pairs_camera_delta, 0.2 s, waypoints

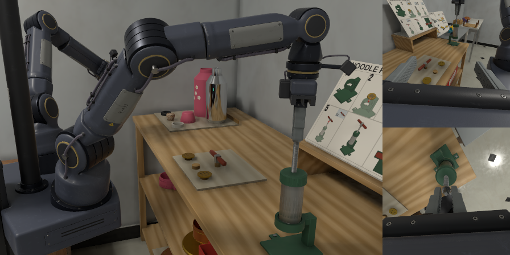R 229 11 803, 0 96 29, -19 29 -94, 18. L -227 -170 1431, 66 34 -67, -75 25 -62, 110. Base. Camera 546, 0 -96 -30

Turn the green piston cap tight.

R: position x=+0 y=+0 z=+0 rotation rx=+0.3 ry=-26.7 rz=-8.5 | L: position x=+0 y=+0 z=+0 rotation rx=+0.0 ry=+0.0 rz=-0.1 | base forward=+0 left=+0 turn_left=+0.0
